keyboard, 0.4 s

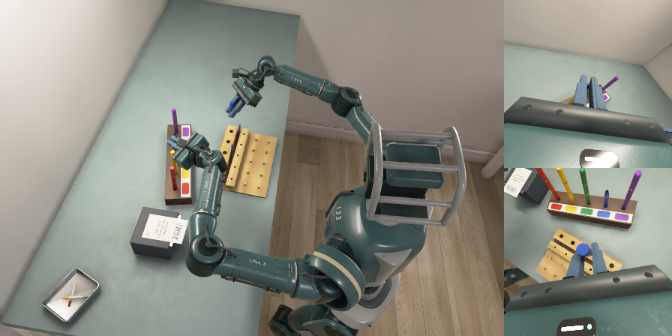R -3 1011 1016, -55 77 -33, -51 0 86, 15. L -189 985 841, -70 32 64, 58 -27 77, 6. Base. Camera 1219, 6 80 60, 100 -7 0

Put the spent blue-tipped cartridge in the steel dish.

R> x15 L> a47 s81 i4 q12 l8 x1
